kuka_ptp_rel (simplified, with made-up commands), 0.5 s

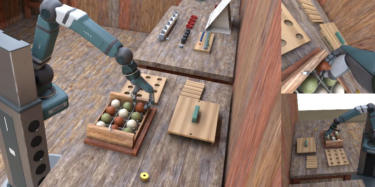R joints 71 10 109 30 -15, 228 -482 69, -18 4 -98, 50 -86 -12, 32, tips 15 21 124, 21 69 126, 4 67 125. Torso joints 469. Base. Camera -701 -1158 858, 68 50 -54, 62 -78 6

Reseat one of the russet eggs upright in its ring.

PTP_REL {A1 0.48, A2 -0.09, A3 0.28, A4 -0.18, A5 5.58}
GRIP(16.3)
SET_thumb({thumb_x 0.0, thumb_y 2.7, thumb_z -0.1})
SET_index({index_x 0.3, index_y -1.1, index_z -0.2})
